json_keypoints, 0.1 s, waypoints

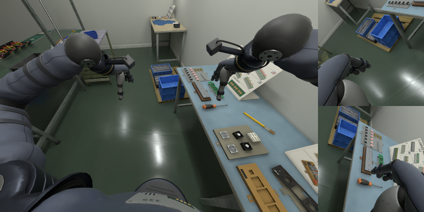R 491 -142 1163, 0 0 -100, 100 0 0, 96, tips 15 -12 123, 21 106 124, 4 106 125, -13 107 122, -28 104 102. L 461 228 1124, 0 0 -100, -100 0 0, 96, tips 15 12 123, 21 -106 124, 4 -106 125, -13 -107 122, -28 -104 102. Base. Camera 129 14 1426, 64 13 -76, 19 -98 0
{"right": {"points": [491.5, -142.0, 1283.1, 433.1, -141.9, 1163.3, 549.1, -142.0, 1162.9], "thumb": [14.9, -12.0, 123.1], "index": [21.1, 105.6, 124.2], "middle": [3.9, 106.3, 125.3], "ring": [-12.6, 106.7, 121.6], "little": [-28.2, 104.4, 102.2]}, "left": {"points": [460.8, 227.6, 1244.3, 402.5, 227.6, 1124.4, 518.5, 227.7, 1124.1], "thumb": [15.1, 12.0, 123.1], "index": [21.1, -105.7, 124.2], "middle": [4.0, -106.2, 125.3], "ring": [-12.5, -106.9, 121.5], "little": [-28.1, -104.4, 102.2]}, "base": [0.0, 0.0, 0.000]}

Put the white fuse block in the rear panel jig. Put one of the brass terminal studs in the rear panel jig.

{"right": {"points": [489.1, -140.7, 1284.3, 431.1, -140.7, 1164.3, 547.1, -140.7, 1164.3]}, "left": {"points": [458.5, 227.3, 1244.3, 400.5, 227.2, 1124.3, 516.5, 227.3, 1124.3]}, "base": [62.6, 0.5, 0.017]}
